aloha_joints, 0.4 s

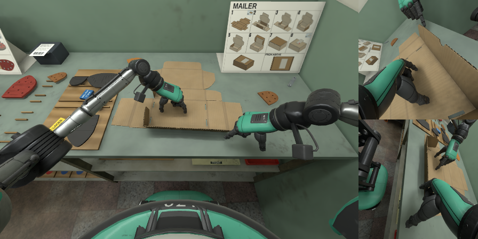R joints 17 89 -31 139 82 -51 -16, 310 -213 58, -7 -15 -99, 44 88 -17, 71, tips 16 -13 123, 15 103 125, 6 43 74, -10 40 66, -22 39 59. L joints 49 26 -49 88 76 -77 -52, 473 24 16, 0 0 -100, 7 100 0, 58, tips 15 3 124, 15 -96 126, 6 -44 74, -10 -40 66, -21 -39 60. Torso joints 259. Base. Head 0 50. Camera 120 1 479, 55 0 -83, 0 -100 0
[0.850, 0.457, -0.849, 1.539, 1.332, -1.344, -0.913, 0.61, 0.015, 0.003, 0.124, 0.015, -0.096, 0.126, 0.006, -0.044, 0.074, -0.010, -0.040, 0.066, -0.021, -0.039, 0.060, 0.305, 1.559, -0.540, 2.425, 1.429, -0.892, -0.275, 0.74, 0.016, -0.013, 0.123, 0.015, 0.103, 0.125, 0.006, 0.043, 0.074, -0.010, 0.040, 0.066, -0.022, 0.039, 0.059, 0.259, 0.000, 0.000, 0.000, 0.000, 0.877]

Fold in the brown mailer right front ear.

[0.848, 0.454, -0.854, 1.529, 1.329, -1.341, -0.918, 0.60, 0.015, 0.002, 0.124, 0.015, -0.096, 0.125, 0.006, -0.044, 0.074, -0.010, -0.040, 0.065, -0.021, -0.039, 0.059, 0.298, 1.454, -0.554, 2.354, 1.371, -0.941, -0.306, 0.73, 0.016, -0.012, 0.123, 0.015, 0.105, 0.124, 0.006, 0.044, 0.074, -0.010, 0.040, 0.066, -0.021, 0.039, 0.059, 0.258, 0.000, 0.000, 0.000, -0.001, 0.877]
